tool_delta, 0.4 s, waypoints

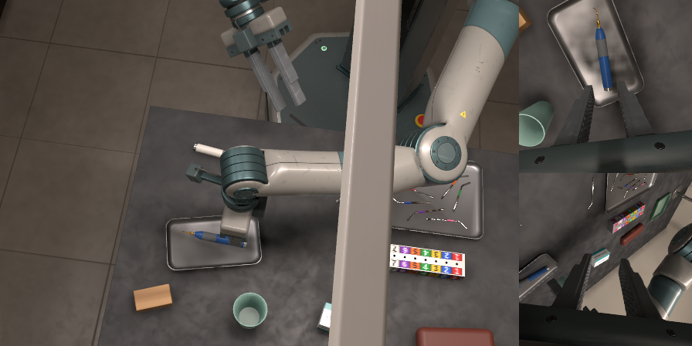R 107 1109 654, 47 57 -67, 66 -73 -16, 40. L 15 1242 440, -2 100 -3, 19 3 98, 34. Camera 1326, 4 91 41, 100 -5 0

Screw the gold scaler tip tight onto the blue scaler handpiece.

R500500500500500500500 L500500491500500500500
